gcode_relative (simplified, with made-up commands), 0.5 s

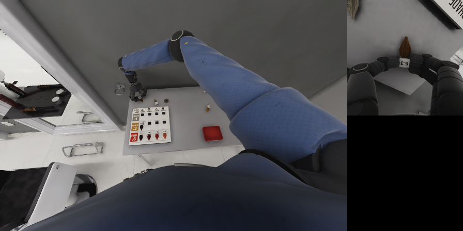R 844 188 829, 1 0 -100, -44 90 0, 20, tips 0 -24 159, 15 19 160, -15 19 160. Base. Head -9 59. Camera 126 -11 1661, 51 -8 -86, -15 -99 0

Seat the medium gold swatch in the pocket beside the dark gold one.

G91 G1 X-20.5 Y-5.3 Z45.0 A0.1 B0.2 C-2.4 S4.9
M100 (thumb) 0.0 2.3 -1.7
M100 (index) 0.0 -1.5 -0.9
M100 (middle) 0.0 -1.5 -0.9
